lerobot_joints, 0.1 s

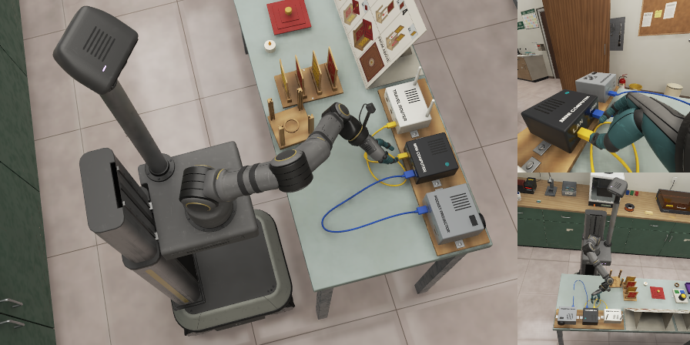R joints 21 61 50 96 63 -78 5, 614 25 74, 72 -2 -69, 3 -100 5, 12, tips 12 22 104, 13 57 105, 6 37 58. Torso joints 584. Base. Camera 193 -569 1705, 1 37 -93, 97 -24 -8
{"j1.pos": 20.5, "j2.pos": 60.7, "j3.pos": 50.2, "j4.pos": 96.4, "j5.pos": 63.3, "j6.pos": -78.3, "j7.pos": 4.6, "grip.pos": 15, "thumb_x.pos": 12.2, "thumb_y.pos": 22.4, "thumb_z.pos": 104.1, "index_x.pos": 12.9, "index_y.pos": 57.4, "index_z.pos": 104.8, "middle_x.pos": 5.6, "middle_y.pos": 36.6, "middle_z.pos": 57.6, "t1.pos": 583.7, "forward.pos": 0.0, "left.pos": 0.0, "turn_left.pos": 0.0}

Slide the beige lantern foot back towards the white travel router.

{"j1.pos": 21.1, "j2.pos": 59.4, "j3.pos": 50.8, "j4.pos": 98.0, "j5.pos": 63.9, "j6.pos": -78.7, "j7.pos": 4.8, "grip.pos": 15, "thumb_x.pos": 12.3, "thumb_y.pos": 21.9, "thumb_z.pos": 104.1, "index_x.pos": 12.9, "index_y.pos": 56.8, "index_z.pos": 104.7, "middle_x.pos": 5.6, "middle_y.pos": 36.5, "middle_z.pos": 61.2, "t1.pos": 583.6, "forward.pos": 0.1, "left.pos": 0.0, "turn_left.pos": 0.0}
